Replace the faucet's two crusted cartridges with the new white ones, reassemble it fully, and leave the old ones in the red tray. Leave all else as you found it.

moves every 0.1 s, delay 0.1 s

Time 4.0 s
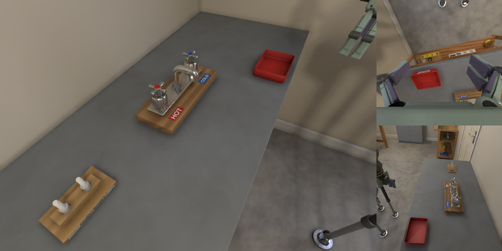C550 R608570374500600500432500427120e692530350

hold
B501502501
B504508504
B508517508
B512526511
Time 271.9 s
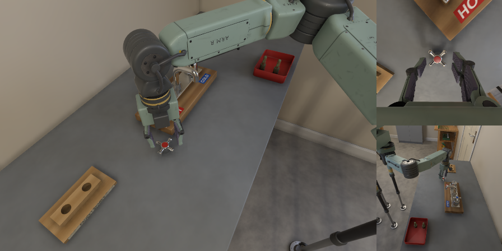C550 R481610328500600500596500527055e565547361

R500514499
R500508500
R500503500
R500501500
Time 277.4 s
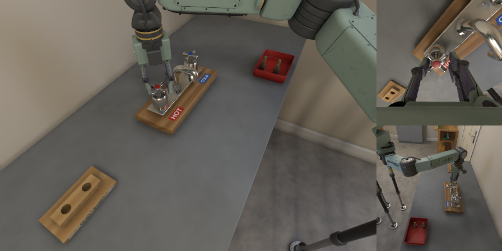C550 R476593365500600500596500526052e566541360

hold
hold
hold
R500498500
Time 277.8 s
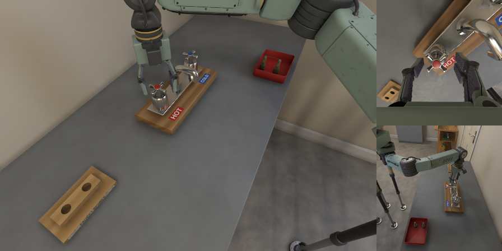C550 R476593364500600500596500526069e565541360

R500494500
R499489500
R499485500
R501480499
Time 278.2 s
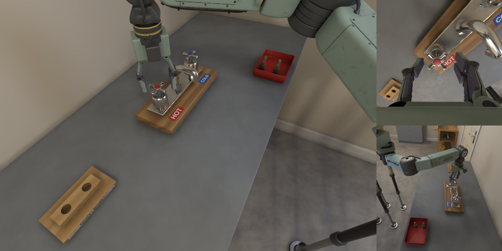C550 R476589364500600499596500526069e565539360

R505474497
R511470494
R518469490e515487499
R523472487
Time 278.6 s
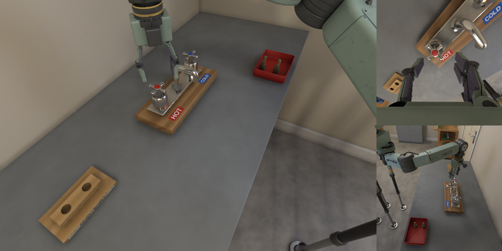C550 R480577362500600500596500526069e568534359

R526477486
R524485487
R519493489
R512498493
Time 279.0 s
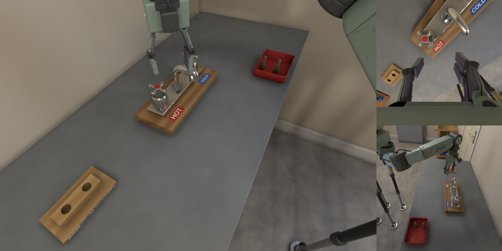C550 R490570357500600500596500526069e578530359

R505500497
hold
hold
hold
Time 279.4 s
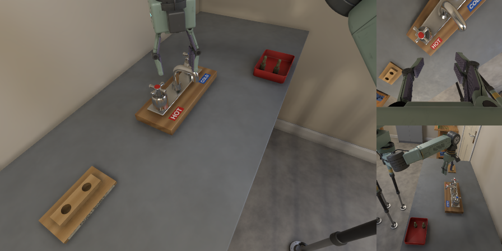C550 R491570356500600500596500526069e579530359

hold
hold
hold
hold
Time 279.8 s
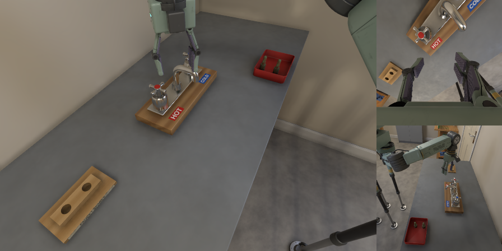C550 R491570356500600500596500526069e579530359

hold
hold
hold
hold
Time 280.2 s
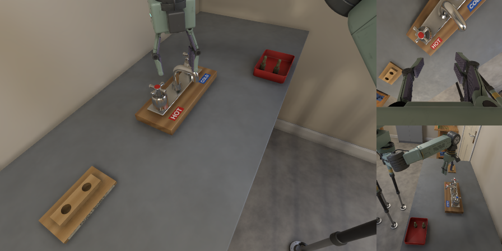C550 R491570356500600500596500526069e579530359

done
